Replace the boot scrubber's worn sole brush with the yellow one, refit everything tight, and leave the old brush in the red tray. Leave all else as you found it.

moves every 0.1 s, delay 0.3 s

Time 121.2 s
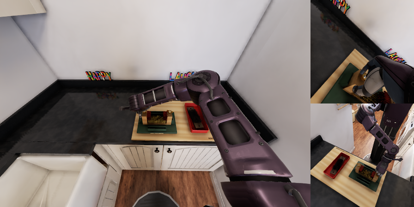C544 R478620353500600500508500600022t513514604i514560605m505537563r491534555l482533550e535547312

R513500486i499503500
R506500482i499500499
R499499481i498497499
R491499483i498494499
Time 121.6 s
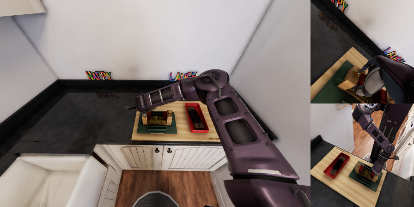C544 R484621351500600500508500600027t513514604i514569606m505537563r491534555l482533550e541546311

R485499487i499492500
R482500493i500491500
R480500499i501491500
R482500506i502493500
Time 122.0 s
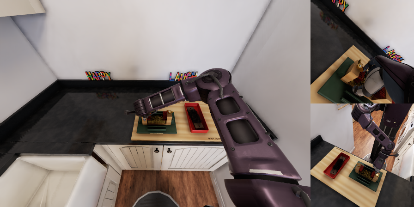C544 R483621345500600500509500600028t513513604i511571605m505537563r491534555l482533550e541545311

R486500512
R493500516
R500500517i501501500
R507501515i501504500
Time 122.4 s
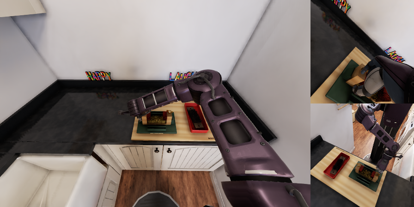C544 R477621347500600500509500600023t513513604i512561605m505537563r491534555l482533550e535546312

R513501511i500506501
R517501505i500507501
R517500499i499508501
R513500497
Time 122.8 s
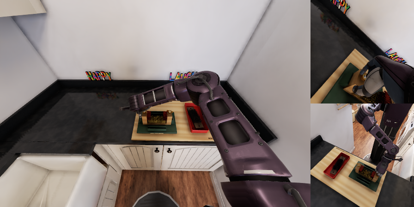C544 R478621353500600500508500600021t513514604i514559605m505537563r491534555l482533550e535547312

Ri498504500
hold
Ri498499499
hold
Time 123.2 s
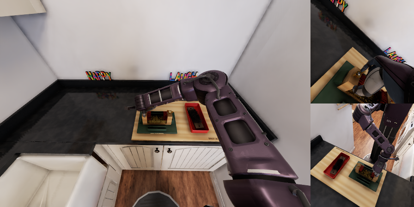C544 R483621353500600500508500600026t513514604i514568606m505537563r491534555l482533550e540547312

R501499497i499497499
R505499492i499497500
R507499486i499496500
R503499482
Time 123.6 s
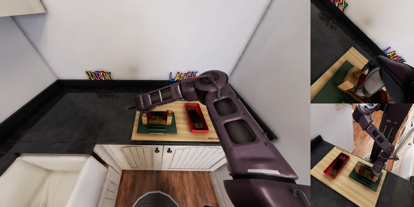C544 R483621353500600500508500600026t513513604i512569605m505537563r491534555l482533550e540547312

R497500482i500494500
R490500484
R485500488i501493500
R481500494
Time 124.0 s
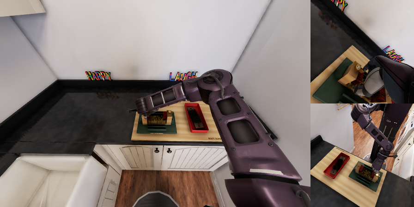C544 R485621348500600500509500600027t513513604i511569605m505537563r491534555l482533550e542546311

R481499501i502494500
R484499508
R488500513
R495501516i501501500
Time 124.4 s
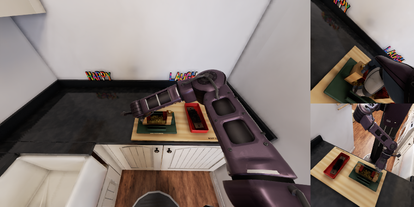C544 R479621345500600500509500600024t513513604i511564605m505537563r491534555l482533550e538546312

R501501516i501503500
R508501514i501504500
R513501510i500506501
R517500505i500507501
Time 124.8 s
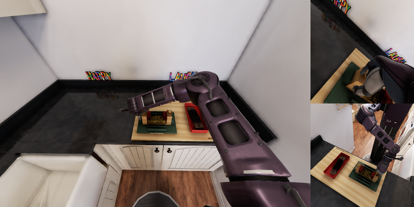C544 R476621350500600500509500600022t513513604i513559605m505537563r491534555l482533550e534548312

R518500498i499508501e516493499
R517500491
R513500485i499504500
R506500482i499500499
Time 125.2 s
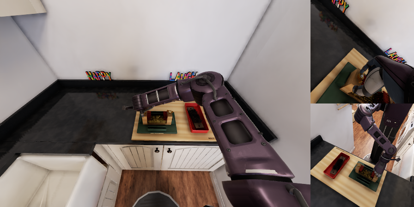C544 R481621353500600500508500600024t513514604i515563606m505537563r491534555l482533550e538548312

R499500481i498497499
R491500483i498494499
R485499487i499492500
R481500493i500491500
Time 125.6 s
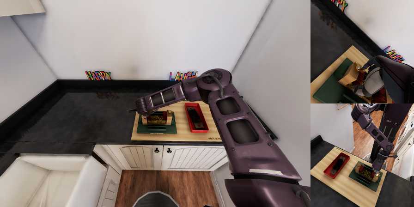C544 R485621348500600500508500600028t513514604i514573605m505537563r491534555l482533550e542545311

R480500500i501491500
R482500507i502492500
R487499512
R494500516
